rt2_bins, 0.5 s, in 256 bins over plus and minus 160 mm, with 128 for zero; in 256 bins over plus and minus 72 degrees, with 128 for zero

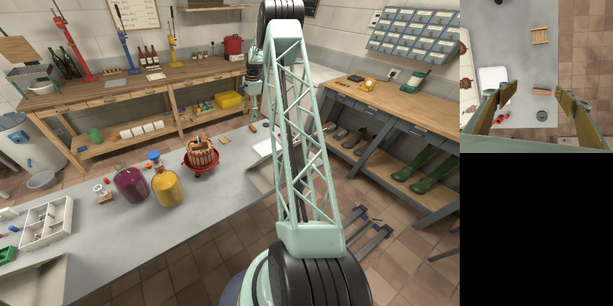R 886 -474 954, -2 2 -100, 98 -18 -2, 108. Camera 51 169 1588, 62 -36 -70, -50 -86 0

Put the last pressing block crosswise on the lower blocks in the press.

0 142 84 66 128 127 130 99
